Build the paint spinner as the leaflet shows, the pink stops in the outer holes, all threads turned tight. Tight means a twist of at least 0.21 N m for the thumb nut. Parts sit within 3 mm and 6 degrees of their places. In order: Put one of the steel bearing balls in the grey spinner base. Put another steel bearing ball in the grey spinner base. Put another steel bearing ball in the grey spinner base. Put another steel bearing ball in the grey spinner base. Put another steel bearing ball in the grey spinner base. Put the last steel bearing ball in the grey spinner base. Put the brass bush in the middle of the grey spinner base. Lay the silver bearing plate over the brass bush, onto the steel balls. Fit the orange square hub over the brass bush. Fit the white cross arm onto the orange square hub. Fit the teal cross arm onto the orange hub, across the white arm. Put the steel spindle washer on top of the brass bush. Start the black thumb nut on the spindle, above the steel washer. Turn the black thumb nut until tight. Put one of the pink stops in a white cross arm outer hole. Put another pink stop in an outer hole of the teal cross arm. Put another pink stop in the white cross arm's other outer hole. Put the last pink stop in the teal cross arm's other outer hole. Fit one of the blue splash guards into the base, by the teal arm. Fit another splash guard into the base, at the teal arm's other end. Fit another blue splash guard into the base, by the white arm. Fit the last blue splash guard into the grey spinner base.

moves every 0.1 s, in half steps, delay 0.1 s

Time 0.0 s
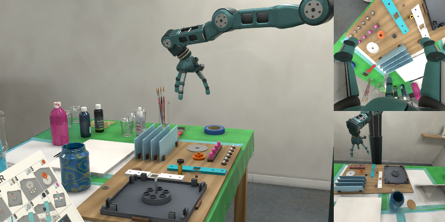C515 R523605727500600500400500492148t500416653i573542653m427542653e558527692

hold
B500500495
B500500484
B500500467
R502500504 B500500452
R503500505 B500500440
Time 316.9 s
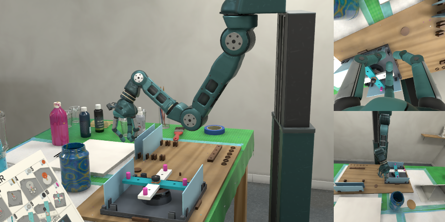C515 R460641687504600499594497533021t500481653i516509653m484509652e525617667

R516502605501524502500
R518504604501524502500
R518506604503526501500
R518508604503526501500
R518508604501524502500
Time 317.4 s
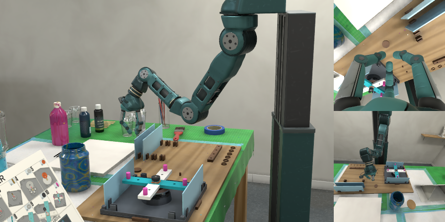C515 R464642712503600499599497513021t500481653i516509653m484509652e526614679

R518510604502524503500
R518512604504524502500
R518514604503524501500
R516514602501524502500
R516516602501526502500
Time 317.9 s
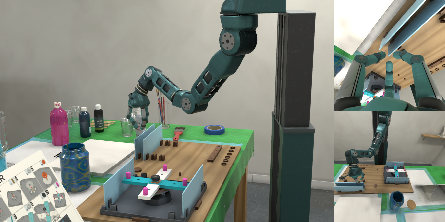C515 R469646743501600499599499488021t500481653i516509653m484509652e527608692

R517520600503524501500
R515524594503522501500
R511526570504516502500
R506524544504510502500
R502514518501506502500
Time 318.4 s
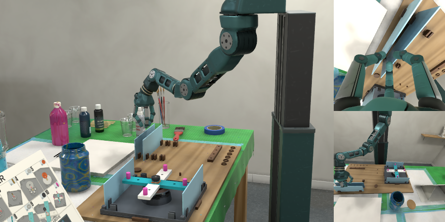C515 R473652766500600500595500469021t500481653i516509653m484509652e526596705

hold
R499500498
hold
hold
R498520501
R498538501
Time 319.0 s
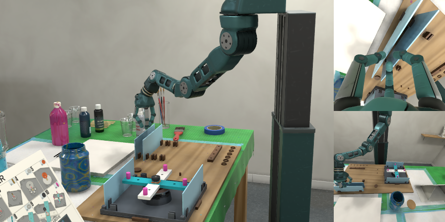C515 R473653767500600500595500467021t500481653i516509653m484509652e526595706

R499544498
R500540500502498499500
R500524500
hold
hold
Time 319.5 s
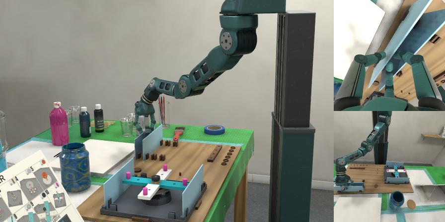C515 R473662767501600500595499468021t500481653i516509653m484509652e525593707

R500500500
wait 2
Rt500503500i497498500m502499500
Rt500506500i495497500m504498500
hold
Rt500506500i495497500m504498500
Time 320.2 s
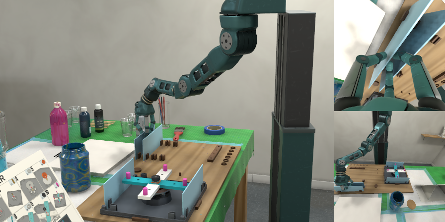C515 R473662767500600500595500468014t500485653i513508653m486508652e525593707

Rt500506500i495497500m504498500
Rt500504500i495497500m504498500
Rt500500499i494497499m501500500
Rt500506497i493496496m505497497
Rt500514492i485491490m514492491
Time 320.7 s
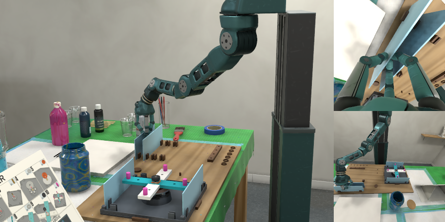C515 R473662767500600500595500468008t500488654i510506654m489506653e525593707

Rt500521488i479488484m521488485
Rt500523487i478487483m520488486
Rm517489488
Rt500522488i480488485
Ri481488485m516489488
Rt500522487i481487485m516489488
R500496500i481487485m516489488
R500478500i481487485m516489488
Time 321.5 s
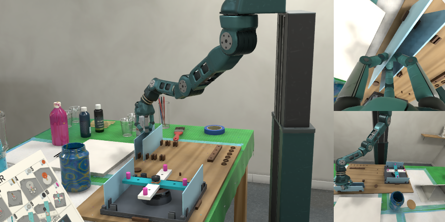C515 R473662767500600500595500468000t500489653i506504651m494504650e525593707

R499456498i481487485m515489488
R497446492500498500500i482486486m515489489
R493446483500496500500i482486486m515488489
R483452461500488500500i479488484m519489486
R469456436499478498500
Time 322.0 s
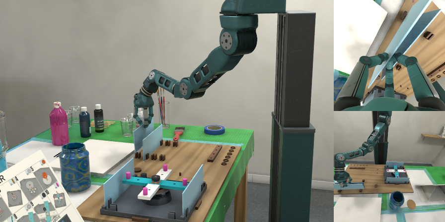C515 R471651765500600501596500470000t500489653i506504651m494504650e526596705

R458462417499470498500
R455462409499468498500
R458466403499468498500
R461464403497468499500
R469466400497468499500
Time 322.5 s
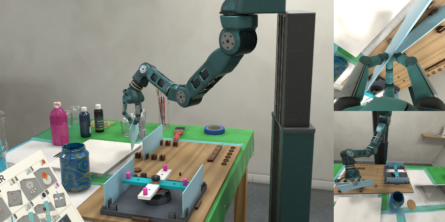C515 R461641742501600501600499498000t500489653i506504651m494504650e522601696

R473466400498468501500
R475468396500468500500
R478468396500468500500
R483474393498468501500
R487482392499468503500
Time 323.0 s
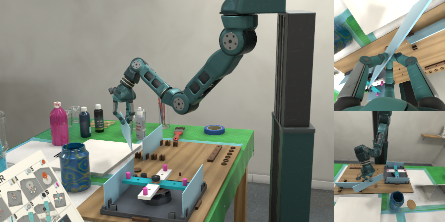C515 R454632715500600501596499527000t500489653i506504651m494504650e518606685

R493492391499468503500
R501498391498470501500
R511502391497472499500
R517502394497474499500
R522502393497476499500
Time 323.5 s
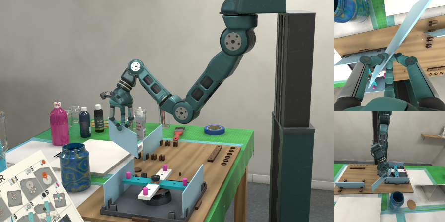C515 R454631686498600501585501553000t500489653i506504651m494504650e518611673

R526502393498476501500
R526504393500476500500
R529504393499476498500
R527502394497476499500
R527500394497476499500
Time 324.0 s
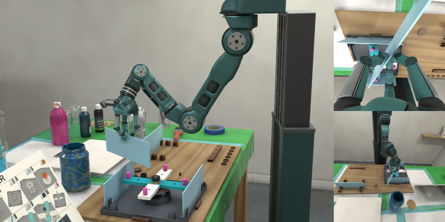C515 R461632657498600500571501570000t500489653i506504651m494504650e523617660

R527498394497476499500
R527498394497476499500
R528498392497476499500
R528498392497476499500
R527498394497476499500
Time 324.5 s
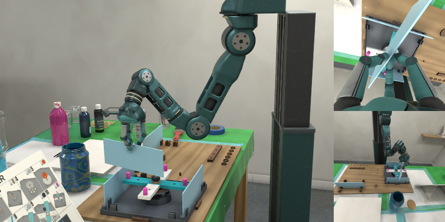C515 R468632628498600498554502584000t500489653i506504651m494504650e526620648

R527496394498476501500
R527496397498476501500
R524500407496478501500
R518510430496484501500
R511524456497490499500
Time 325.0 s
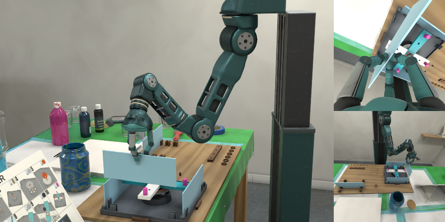C515 R475632602498600496535504594000t500489653i506504651m494504650e528619638

R505552482
R502574496
R501572502
R501554502
R498528501
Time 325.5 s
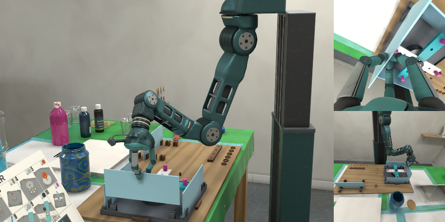C515 R476647598499600496532504595000t500489653i506504651m494504650e535622638

R498510501
R500500500
hold
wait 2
R500508500501500502500
R502516499
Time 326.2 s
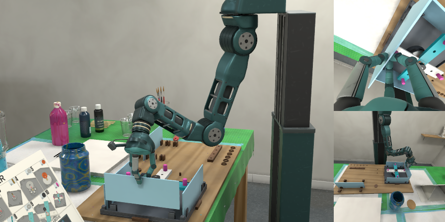C515 R476649598499600496532504595000t500489653i506504651m494504650e537623639

R502512499501498502500
hold
R500500500500500500500
hold
hold
hold
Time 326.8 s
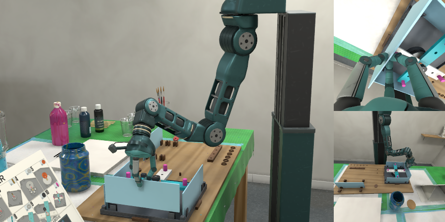C515 R476651598498600496532504595000t500489653i506504651m494504650e538623639

R501502502499500498500
R501506502
R500510500
R500510500
R500510500
R500510500
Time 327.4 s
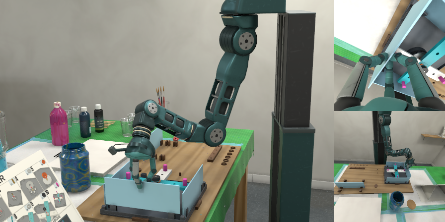C515 R476653598499600496532504595000t500489653i506504651m494504650e538624640

R500512500
R500512500
R500510500
R500510500
R500510500
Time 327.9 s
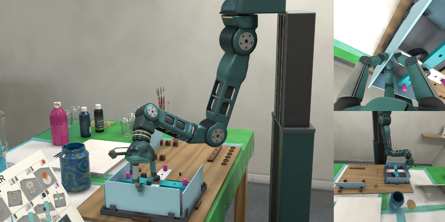C515 R477656598499600496532504595000t500489653i506504651m494504650e539624640

R500510500
R500510500
R501512502
R503510501
R500506500
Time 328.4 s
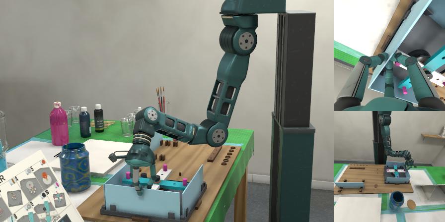C515 R476659598499600496532504595000t500489653i506504651m494504650e540624640

hold
hold
hold
R500500500t500519489i481489486m516491488
R502502499t500509494i492496493m506496495
Rt500497499i505503500m495503501
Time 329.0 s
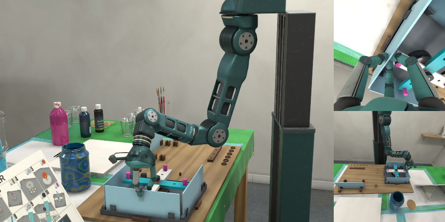C515 R476661598499600496532504595000t500489653i506504651m494504650e541624640

Rt500493499i510506501m490506502
Rt500492500i511506502m489506503
R501496502i509505502
R501476502t500498500i503502501m497502501
R501454504500502500500
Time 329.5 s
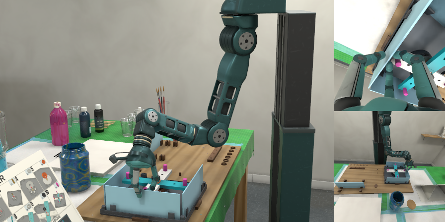C515 R477660598499600496532504595023t500480652i517510653m483510652e541625641

R497434521500506500500t500501500m501500500
R499426544500512500500
R501434572502520499500
R502452593502526499500
R501468605502530499500
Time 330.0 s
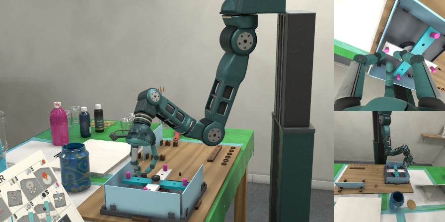C515 R477643609498600496542504591022t500481652i517510653m484509652e538624642

R502478610502530499500
R503486611502530499500
R503490611502532499500
R503494611502532499500
R502496610503530498500
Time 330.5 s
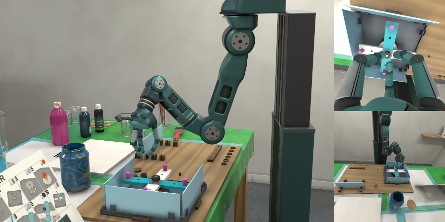C515 R478638638497600497566504575022t500481652i517510653m484509652e540625650

R500498611503530498500
R500500611502532499500
R502504613502532499500
R503504611502530499500
R503504611503530501500
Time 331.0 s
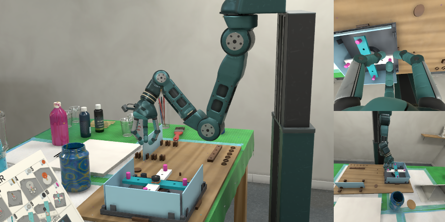C515 R478638668498600498585503553022t500481652i517510653m484509652e540624659

R502506610503532501500
R502508610503532498500
R502510610503530498500
R500510611502530499500
R502510610502530499500
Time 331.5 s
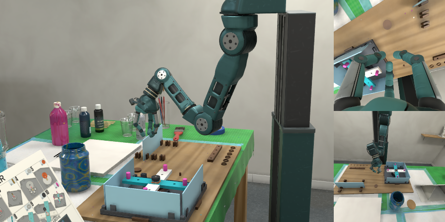C515 R479641698499600499596501527022t500481652i517510653m484509652e539622669

R503512611502530499500
R503514611503532501500
R502514610503532501500
R504516609502530499500
R503518607502530499500
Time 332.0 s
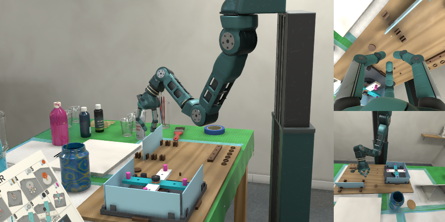C515 R480644728499600500600501499022t500481652i517510653m484509652e536617681

R501520608502530499500
R502524605501530502500
R501526598501528502500
R501526577503522501500
R499524549503514501500
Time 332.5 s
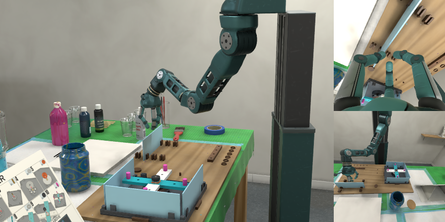C515 R481650755500600499596500472022t500481652i517510653m484509652e533608696

R499516523
R499504506502502499500
hold
hold
R498520497
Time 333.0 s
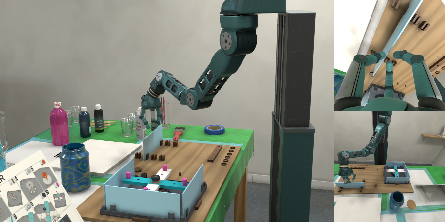C515 R481653760500600500595500468022t500481652i517510653m484509652e532605699

R498540497
R499546498
R500540500501500502500
R499524498
hold
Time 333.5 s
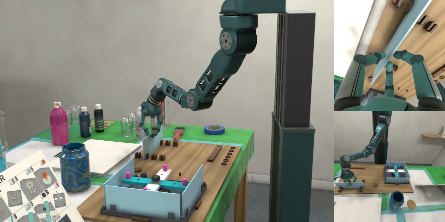C515 R481662759500600500595500468022t500481652i517510653m484509652e533606698

R500500500
hold
Rt500503500i497498500m502499500
Rt500505500i495497500m504498500
Rt500505500m504498500
Rt500505500i495497500m504497500
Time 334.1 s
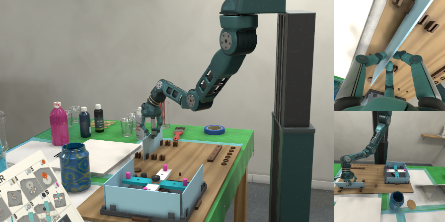C515 R481662760500600500595500468016t500484652i514508653m486508653e533606698

Rt500505500i495497500m504497500
Rt500505500i495497500m504497500
Rt500500499i499499499m505497500
Rm505497500
Rt500500499m506497499
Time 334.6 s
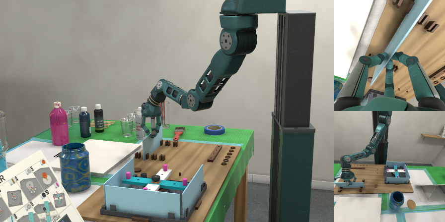C515 R481662759500600500595500468007t500488653i510506654m490506653e533606698

Rt500505498i494496497m506497496
Rt500513494i485491491m513492490
Rt500520490i478487485m521488484
Rt500521488i479488484m522487483
Rt500520489i479488484
hold
